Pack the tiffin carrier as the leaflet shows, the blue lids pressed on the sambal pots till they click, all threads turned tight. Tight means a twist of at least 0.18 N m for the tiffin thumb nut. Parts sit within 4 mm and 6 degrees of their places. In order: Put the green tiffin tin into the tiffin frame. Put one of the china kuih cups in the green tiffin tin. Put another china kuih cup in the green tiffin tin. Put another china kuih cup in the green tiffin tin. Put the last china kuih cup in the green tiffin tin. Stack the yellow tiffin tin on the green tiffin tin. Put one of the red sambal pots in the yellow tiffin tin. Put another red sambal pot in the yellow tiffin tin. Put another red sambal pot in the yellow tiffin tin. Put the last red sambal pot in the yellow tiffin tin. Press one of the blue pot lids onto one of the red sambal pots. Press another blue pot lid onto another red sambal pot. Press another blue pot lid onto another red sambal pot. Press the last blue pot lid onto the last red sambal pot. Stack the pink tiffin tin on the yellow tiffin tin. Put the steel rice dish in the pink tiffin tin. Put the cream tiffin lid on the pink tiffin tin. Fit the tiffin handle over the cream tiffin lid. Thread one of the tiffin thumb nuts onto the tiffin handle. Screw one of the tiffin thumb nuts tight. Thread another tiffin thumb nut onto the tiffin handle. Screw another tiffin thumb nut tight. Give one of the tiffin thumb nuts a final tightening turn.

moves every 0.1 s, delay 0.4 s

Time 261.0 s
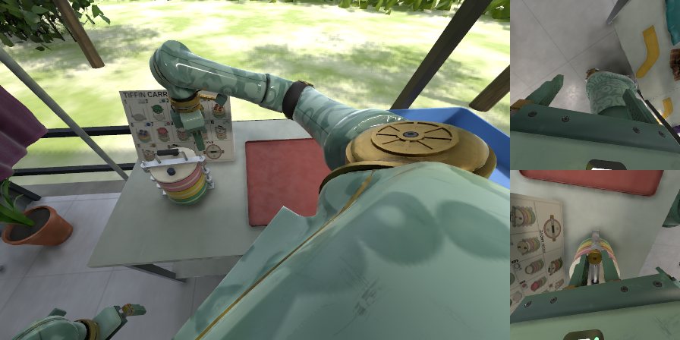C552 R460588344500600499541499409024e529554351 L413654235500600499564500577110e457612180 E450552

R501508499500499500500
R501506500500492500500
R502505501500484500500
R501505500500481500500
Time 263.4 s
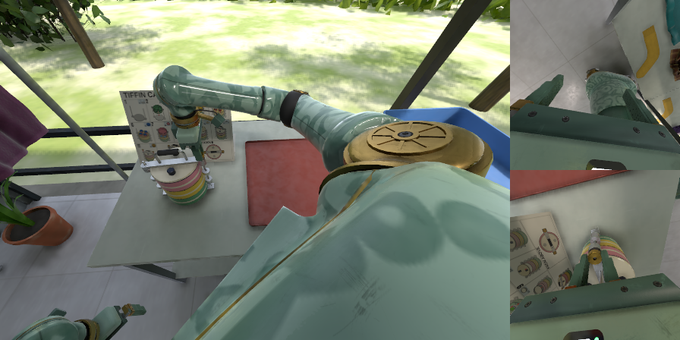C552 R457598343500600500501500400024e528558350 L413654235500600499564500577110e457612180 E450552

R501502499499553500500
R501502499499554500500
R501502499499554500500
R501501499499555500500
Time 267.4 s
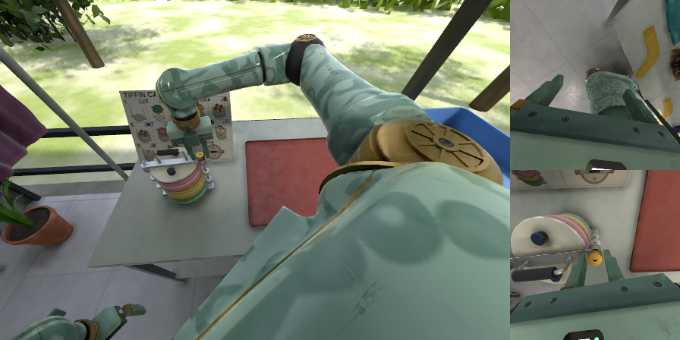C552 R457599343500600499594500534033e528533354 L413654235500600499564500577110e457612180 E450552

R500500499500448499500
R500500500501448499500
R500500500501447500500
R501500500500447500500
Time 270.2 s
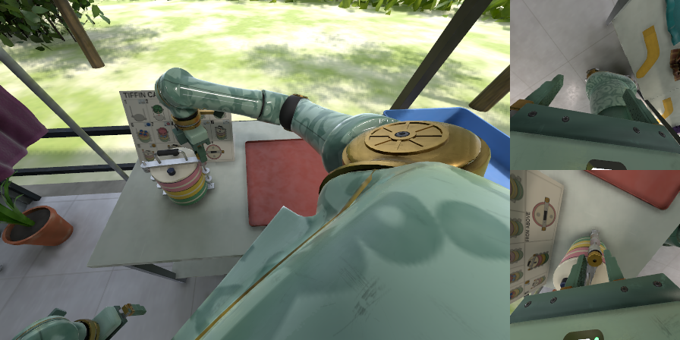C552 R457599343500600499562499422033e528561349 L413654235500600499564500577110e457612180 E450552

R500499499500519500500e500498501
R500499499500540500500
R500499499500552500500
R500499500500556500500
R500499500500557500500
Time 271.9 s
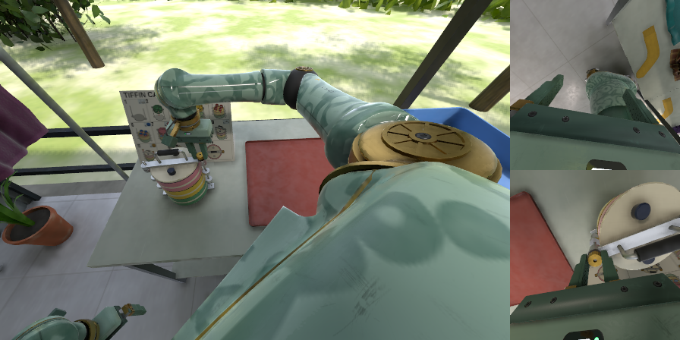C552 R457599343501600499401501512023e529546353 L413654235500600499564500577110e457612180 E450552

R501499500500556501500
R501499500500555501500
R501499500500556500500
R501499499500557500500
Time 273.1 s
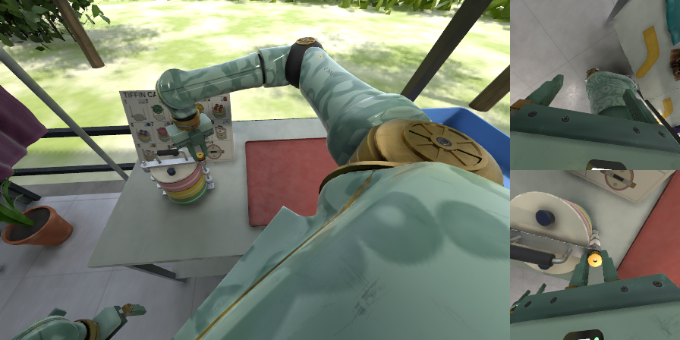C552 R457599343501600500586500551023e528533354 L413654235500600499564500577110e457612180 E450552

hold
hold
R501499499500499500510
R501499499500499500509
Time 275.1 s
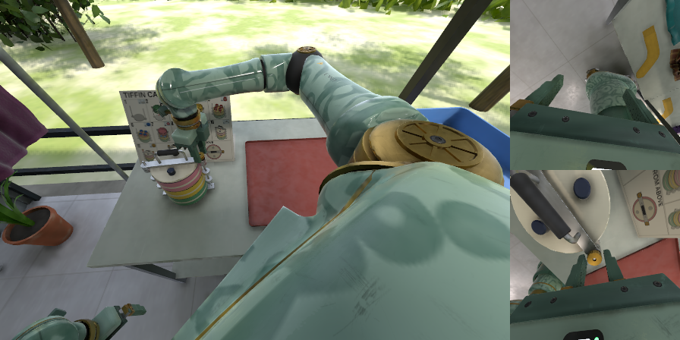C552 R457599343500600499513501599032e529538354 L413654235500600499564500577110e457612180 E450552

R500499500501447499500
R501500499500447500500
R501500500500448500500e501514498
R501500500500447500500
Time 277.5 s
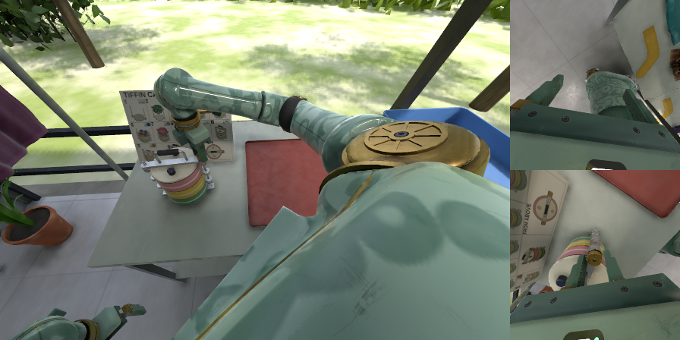C552 R457599343500600500570500429023e527562348 L413654235500600499564500577110e457612180 E450552

R501499500500541500500
R501499500500553500500
R501499500499556501500
R501499500499556501500
R501499500500557500500e501490503
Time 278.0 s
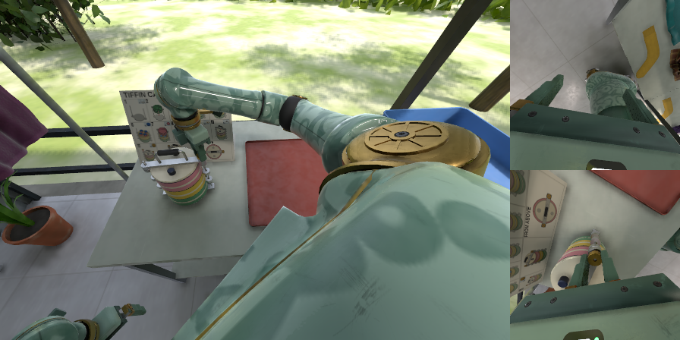C552 R457599343500600500562500422023e528561349 L413654235500600499564500577110e457612180 E450552

R501499500500557500500
R501499500500556500500
R501499500500557500500
R501499500499557501500
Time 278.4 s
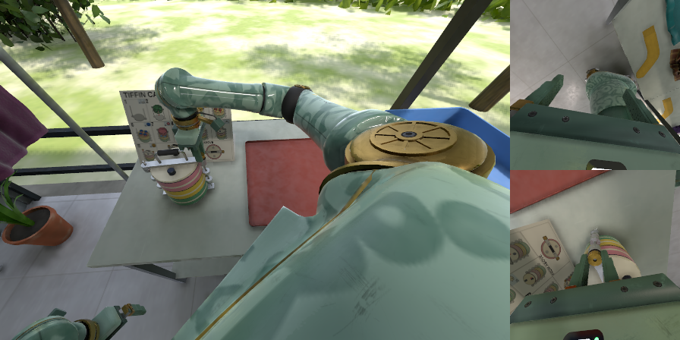C552 R457599343500600499488499401023e529555351 L413654235500600499564500577110e457612180 E450552

R500499500499556501500
R500499500500555500500
R501499500500556500500
R501499500500556501500
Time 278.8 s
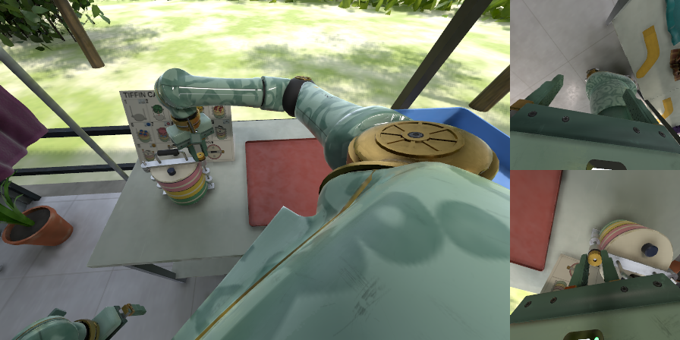C552 R457599343501600500418500443023e529551352 L413654235500600499564500577110e457612180 E450552

R501499500500556501500
R501499500500555501500
R500499500500555501500
R500499500500556501500
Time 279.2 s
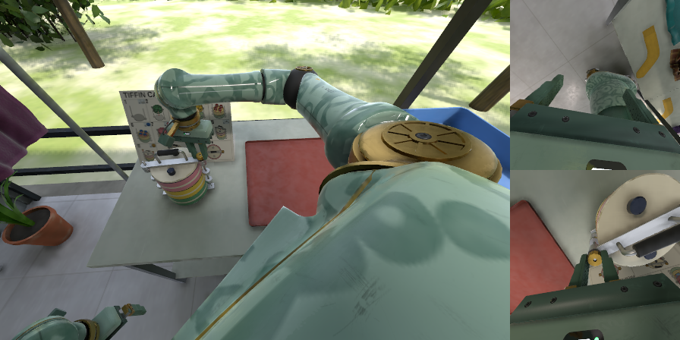C552 R457599343501600500403501522023e529546353 L413654235500600499564500577110e457612180 E450552

R500499500500556501500
R501499500500556501500
R501499500500556501500
R500499500500556501500
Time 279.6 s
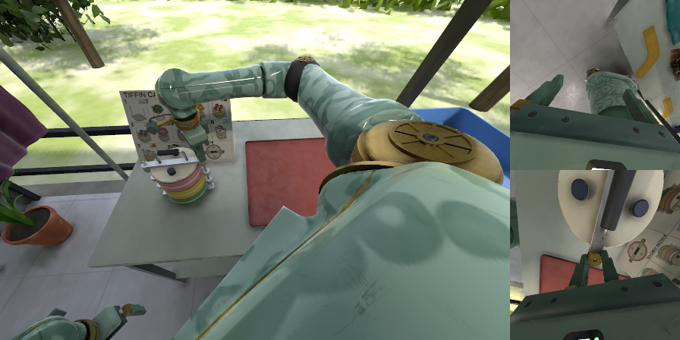C552 R457599343501600500451501587023e529541353 L413654235500600499564500577110e457612180 E450552

R500499500500555501500
R500499500500555501500
R500499500500557501500
R500499500500556501500
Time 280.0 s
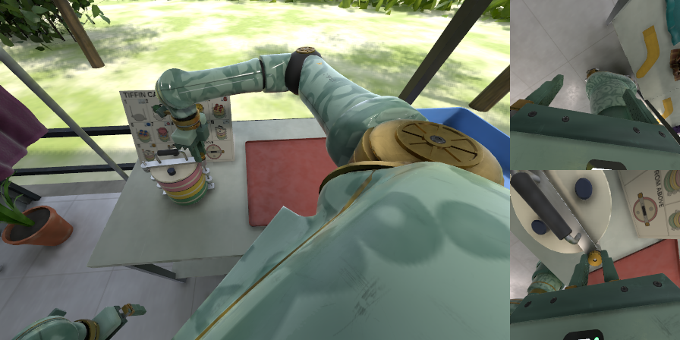C552 R457599343501600499531500595023e529537354 L413654235500600499564500577110e457612180 E450552

R500499499500556501500
R500499499500554501500
R500499499500537501500
R500499499500516501500
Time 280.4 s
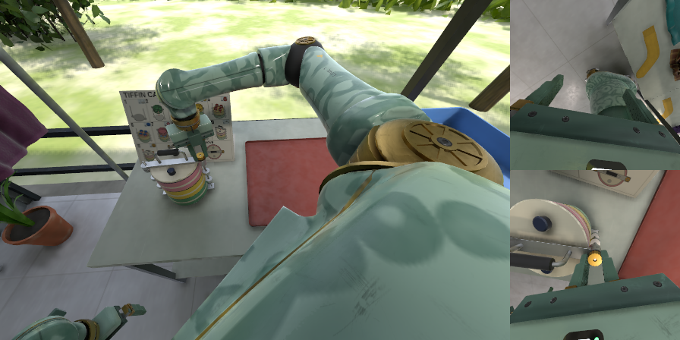C552 R457599343501600499591499541023e528533354 L413654235500600499564500577110e457612180 E450552

hold
hold
hold
hold
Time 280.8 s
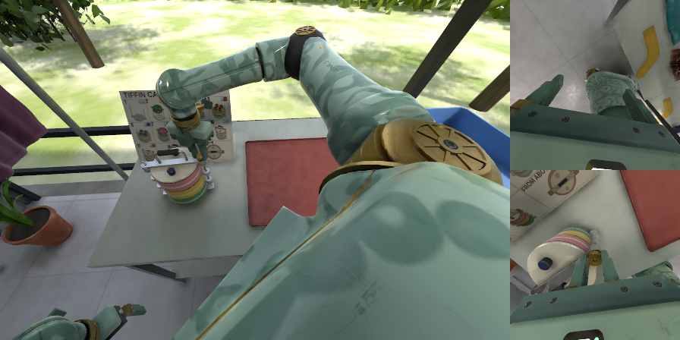C552 R457599343501600499596499471023e527529353 L413654235500600499564500577110e457612180 E450552

R500499500500500501510
R500499500500500501509
hold
R501499499
R501499500500492500500
R500499500500472500500
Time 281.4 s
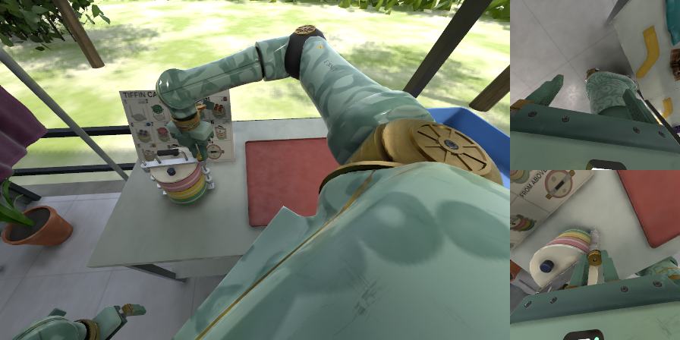C552 R457599343501600499595499468028e527529353 L413654235500600499564500577110e457612180 E450552

R500500500500455500500
R500500500501448500500
R501500500501447500500
R501500500500447500500
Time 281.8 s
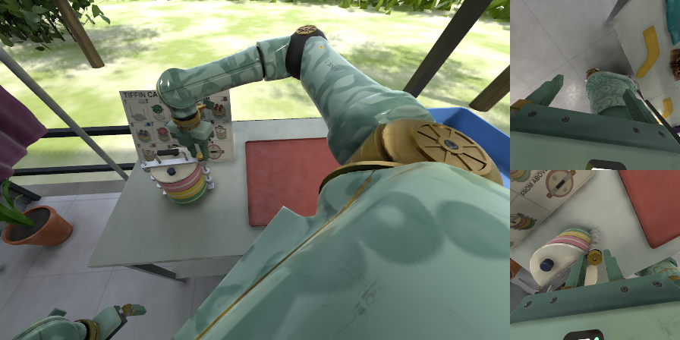C552 R457599343500600499596499472032e528529353 L413654235500600499564500577110e457612180 E450552

R500499500500447500500
R500500500501447500500
R500500500501447500500
R500499499500448500500
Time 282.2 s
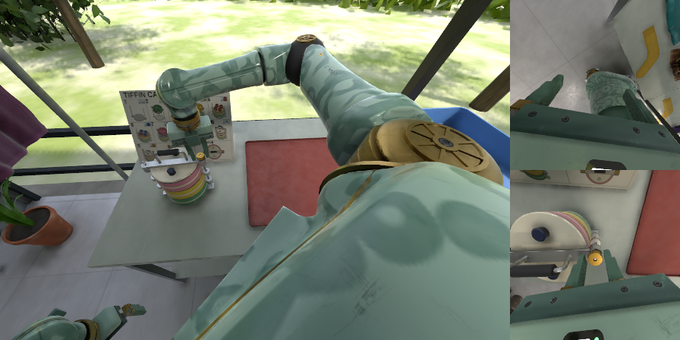C552 R457599343500600500591500542032e528533354 L413654235500600499564500577110e457612180 E450552

R500499499500447499500
R501500500501447499500
R500500500501447500500
R500500500500447500500
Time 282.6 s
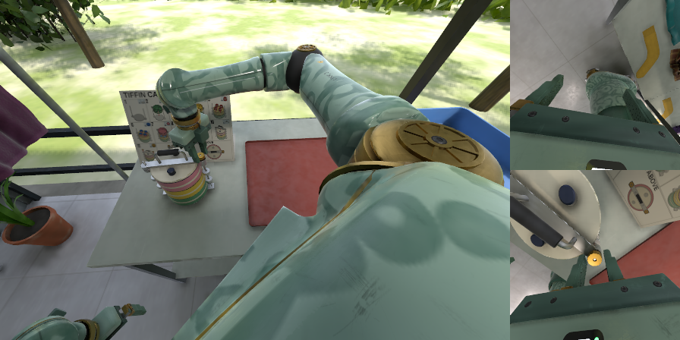C552 R457599343500600499534501594032e529537354 L413654235500600499564500577110e457612180 E450552

R501500499500448500500
R501500499501448500500
R500499500501447500500
R500499500500447500500
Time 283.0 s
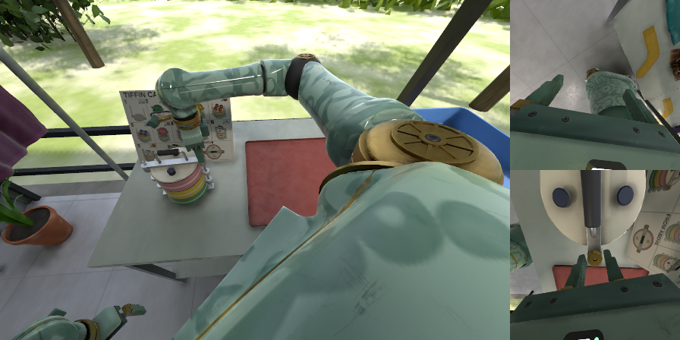C552 R457599343500600499457501590032e529541353 L413654235500600499564500577110e457612180 E450552

R500500500500447500500
R500500500501448500500
R500499500501448500500
R500499499500447499500
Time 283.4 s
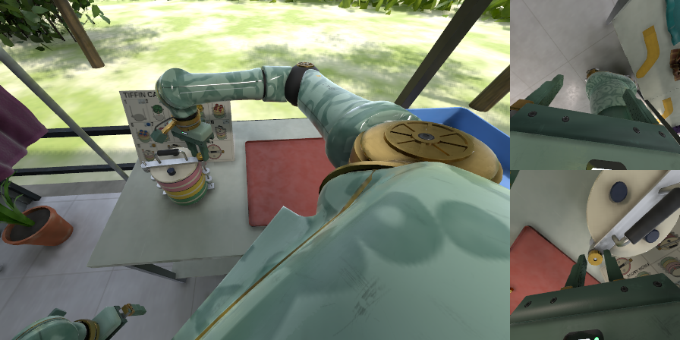C552 R457599343500600499406500534032e529545353 L413654235500600499564500577110e457612180 E450552

R501500499500446499500e499514497
R500500500500448500500
R500500500500447500500
R500499500501447500500
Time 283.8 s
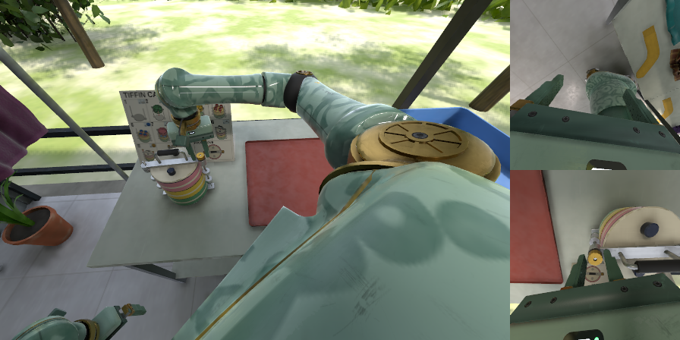C552 R457599343500600499409500458032e529549352 L413654235500600499564500577110e457612180 E450552

R501500499501447500500
R500500500500447500500
R500500500500455500500
R501500500500476500500
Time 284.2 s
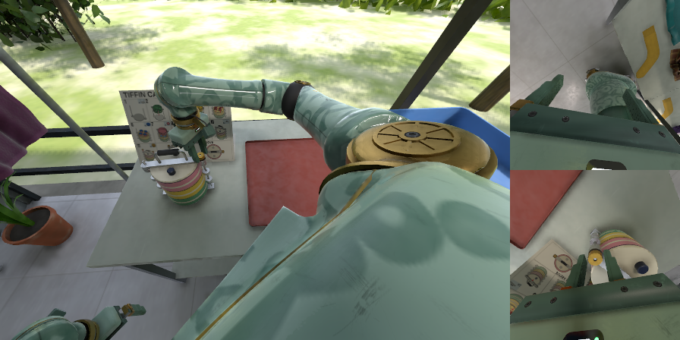C552 R457599343501600499466499406032e528554351 L413654235500600499564500577110e457612180 E450552

hold
hold
R500500499500500500481
hold
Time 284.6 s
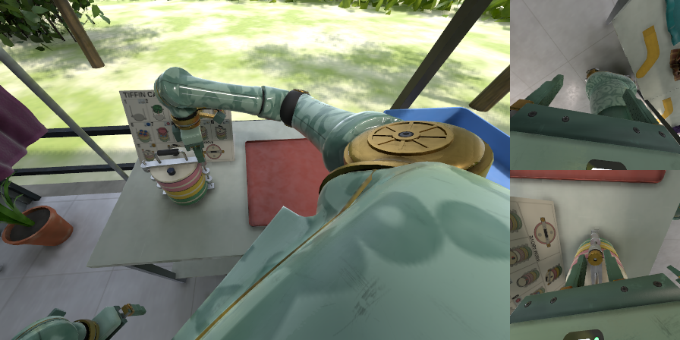C552 R457599343500600499538499408032e528559349 L413654235500600499564500577110e457612180 E450552

hold
hold
R500499500500509500500
R500499500500529500500
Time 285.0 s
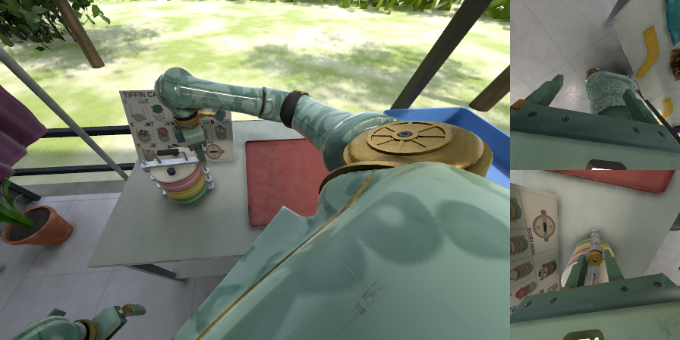C552 R457599343500600499544499410024e528559349 L413654235500600499564500577110e457612180 E450552

R500499500500547500500
R500499500500554500500e501491503
R500499500500555500500
R500499500500554501500
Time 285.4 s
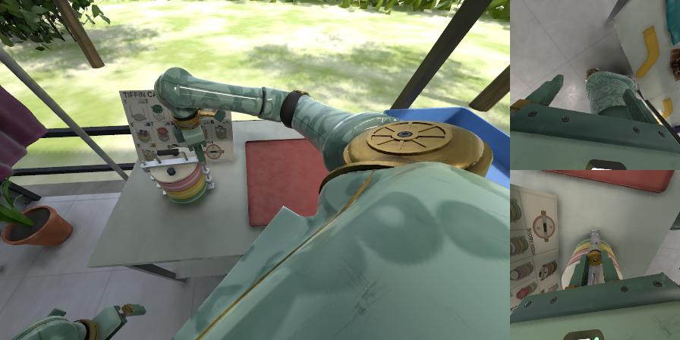C552 R457599343500600499540499408023e528559349 L413654235500600499564500577110e457612180 E450552

R500499500500554501500
R500499500500554501500
R500499500500554501500
R500499501500555501500
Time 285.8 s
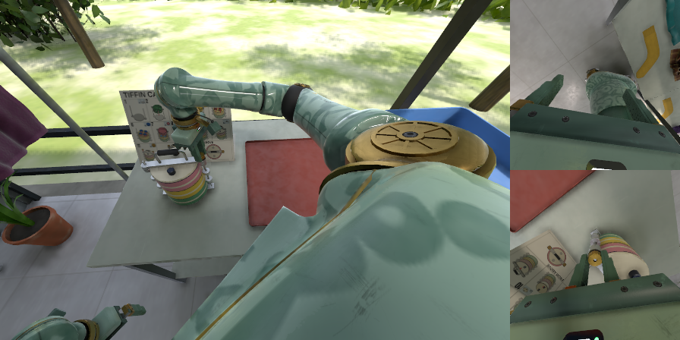C552 R458599343501600499468500405023e528555351 L413654235500600499564500577110e457612180 E450552

R500499501499555501500
R500499501500554501500
R500499501500554501500
R501499501500555501500
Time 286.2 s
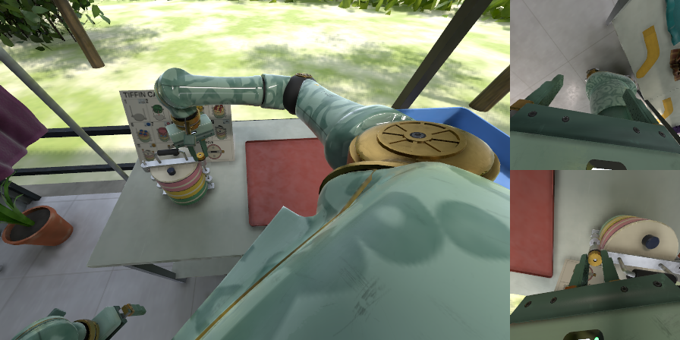C552 R457599343501600500409500458023e529550352 L413654235500600499564500577110e457612180 E450552

R501499501500555501500
R501499501500555501500
R501499500500555501500
R501499500500554500500
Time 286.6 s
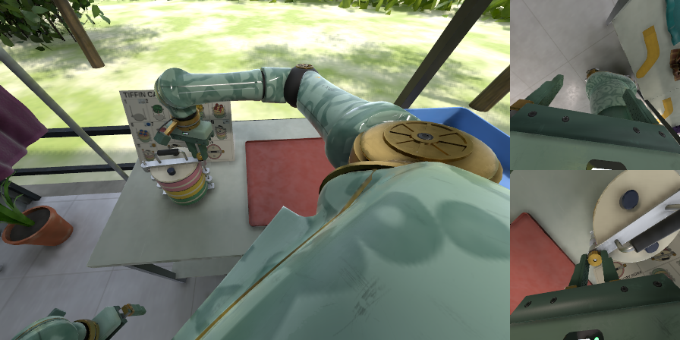C552 R457599343501600499407501536023e529545353 L413654235500600499564500577110e457612180 E450552

R501499500500554500500
R501499500500555500500
R501499500500555501500
R501499499500555501500
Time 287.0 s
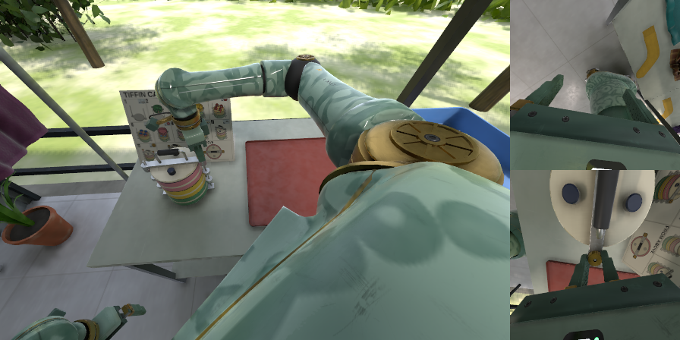C552 R457599343500600499462501593023e529541353 L413654235500600499564500577110e457612180 E450552

R501499499499555501500
R501499499499554500500
R501499499499554500500
R501499499499554501500
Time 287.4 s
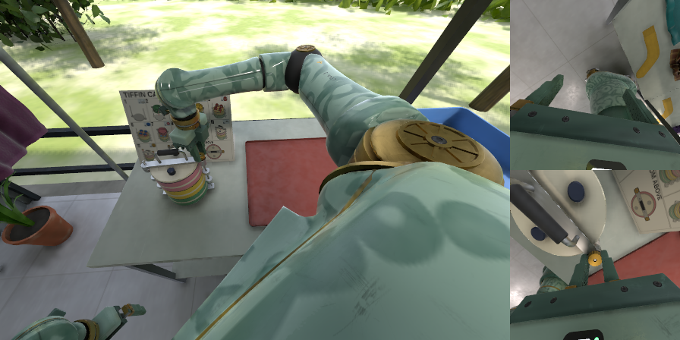C552 R457599343501600500541500591023e529536354 L413654235500600499564500577110e457612180 E450552

R501499499499555501500
R501499499499554501500
R500499499499546501500
R500499499500526501500
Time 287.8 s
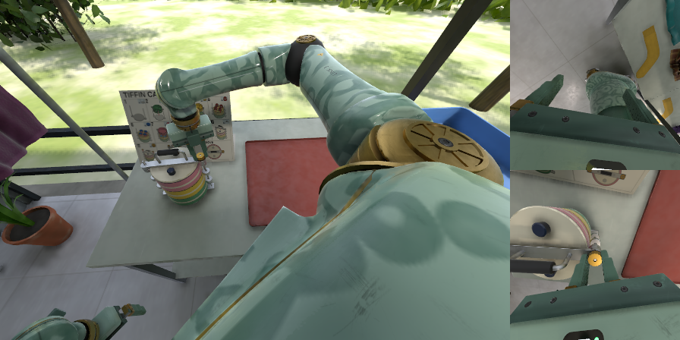C552 R457599343501600500594499533023e528532353 L413654235500600499564500577110e457612180 E450552

hold
hold
R500499499500500500500
hold
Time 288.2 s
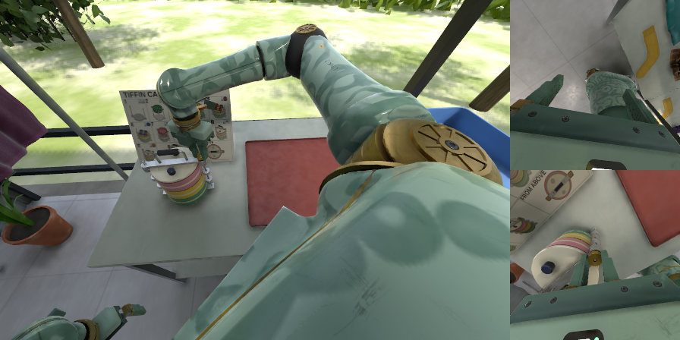C552 R457599343501600499591499458023e528528353 L413654235500600499564500577110e457612180 E450552

R500499499500500500511
hold
R500499499
hold
R501495500
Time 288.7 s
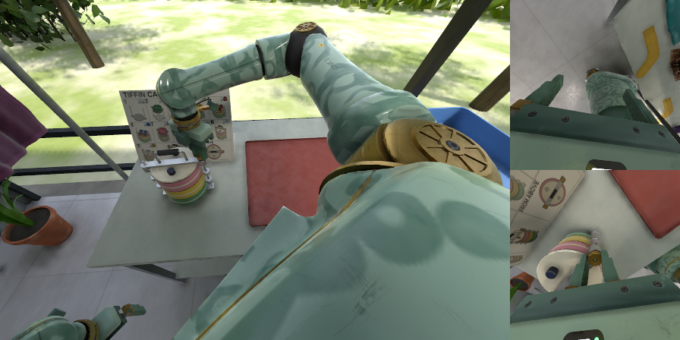C552 R457599343501600500588499452023e527528353 L413654235500600499564500577110e457612180 E450552

R503486500500498501500
R506479500500493501500
R510480499500487500500
R513484499500484499500
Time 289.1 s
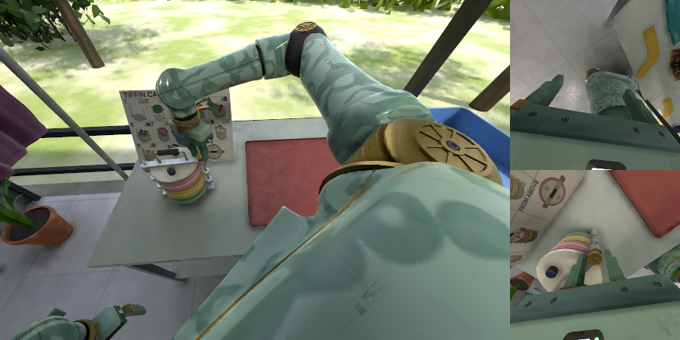C552 R457599343501600499588499452034e527528353 L413654235500600499564500577110e457612180 E450552

R515487500500482499500
R516488500500481500500
R517489500500481500500
R518491499500481500500
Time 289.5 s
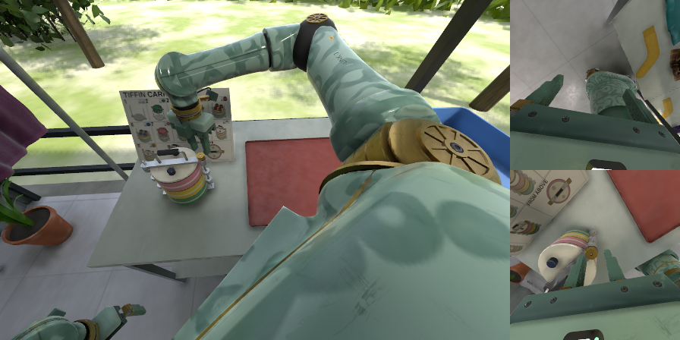C552 R460591343500600499593500465034e531525353 L413654235500600499564500577110e457612180 E450552

R520493499500482499500
R523495499500482499500
R527496500501482500500
R531498499500482500504
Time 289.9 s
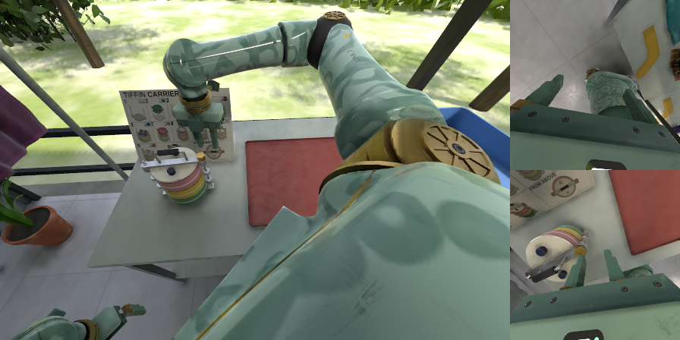C552 R467586343500600499600500492034e538524354 L413654235500600499564500577110e457612180 E450552

R536500499500481499500
R539503499500481499500
R543505499500482499500
R546507498500482500500
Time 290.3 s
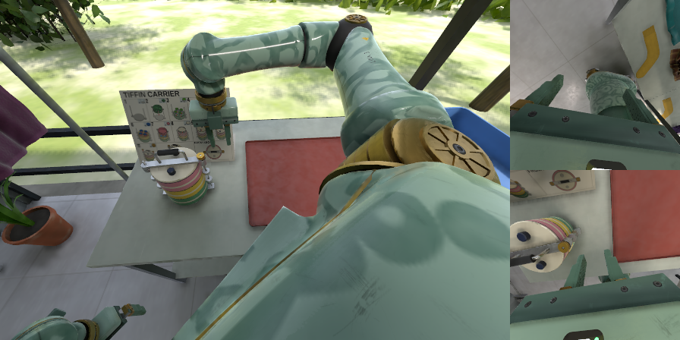C552 R478584343500600500598500519035e548525354 L413654235500600499564500577110e457612180 E450552

R551509498500482500500
R552511498500482499500
R552513497500482499500
R552515497500482499500
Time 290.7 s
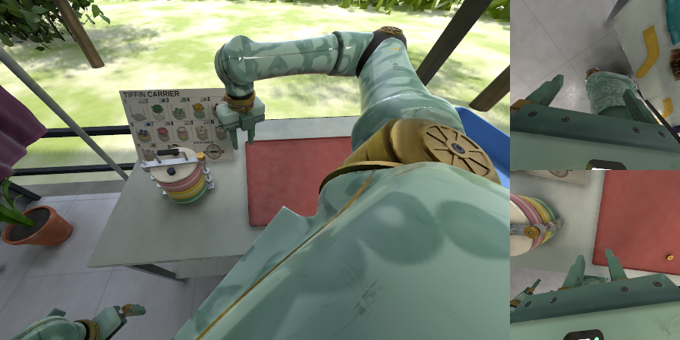C552 R495585342500600500589500546038e565529350 L413654235500600499564500577110e457612180 E450552

R552516496500482499500
R551517495501482499500e542511455
R549519495501481499500e537513452
R548521494500481499500e531515450
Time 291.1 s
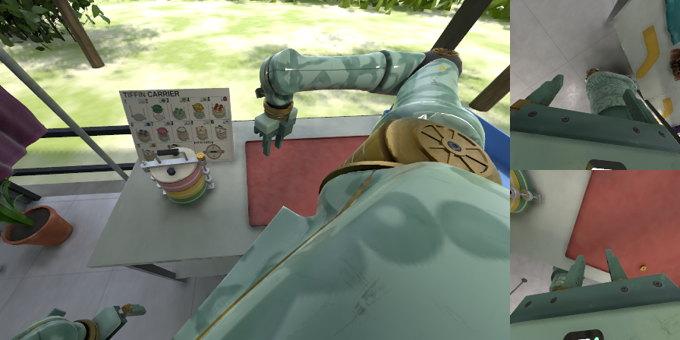C552 R517590341499600500573501568038e587534339 L413654235500600499564500577110e457612180 E450552

R547523493500481499500e526516448
R545524493500481499500e521519446 Le500500500
R543525492500481499500e515520447
R542527491500481499500e510515450
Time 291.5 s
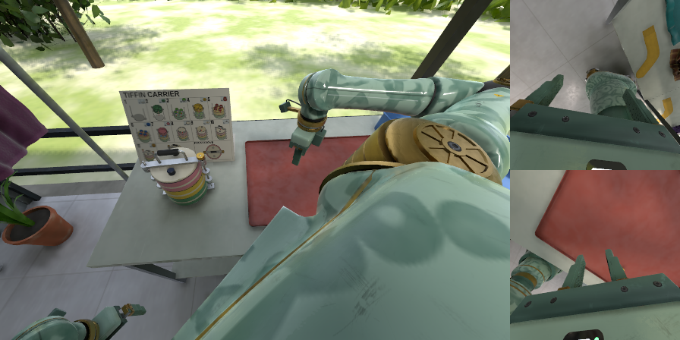C552 R538598340499600500552500586038e606539319 L413654235500600499564500577110e457612180 E450552

R541529491501481499500e507503455
R540529491501481499500e506492464
R541530491500481499500e505485472
R539530491500482499500e504481481
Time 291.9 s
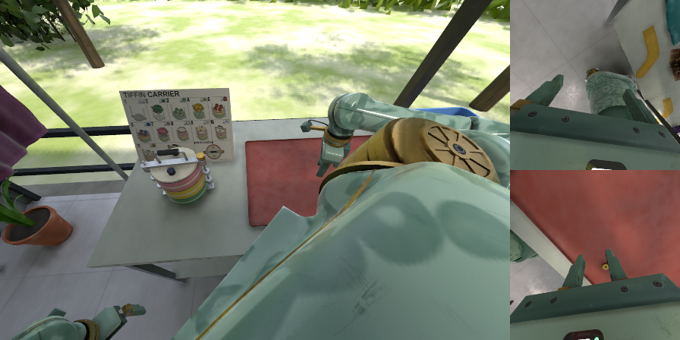C552 R558609336499600499526501597038e615547296 L413654235500600499564500577110e457612180 E450552

R533528493501485500500e502483490
R524525495501489500500e501488499
R512521497500493499500e501491508
R504516499e500495513
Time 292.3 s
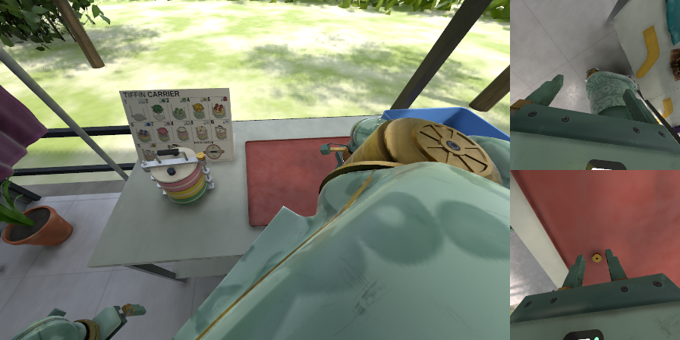C552 R575622332500600500499500600038e618546280 L413654235500600499564500577110e457612180 E450552

R500508500e500498507
R500502500
hold
hold
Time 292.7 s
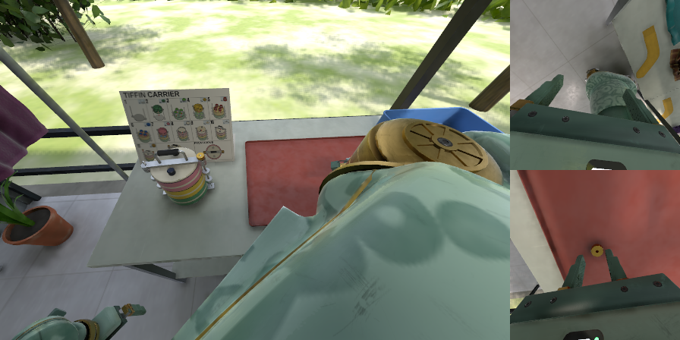C552 R583633330500600500485500599038e618540279 L413654235500600499564500577110e457612180 E450552

R500505502
R500511502e500501508
R500512502500500501500e500498510
R501509501e499499509
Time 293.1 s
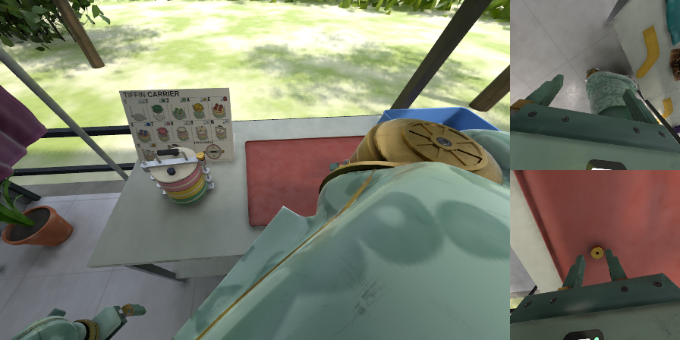C552 R584634330500600500485500599038e618540281 L413654235500600499564500577110e457612180 E450552

R500508500e499498509
R500507499e499497509
R500504500
hold
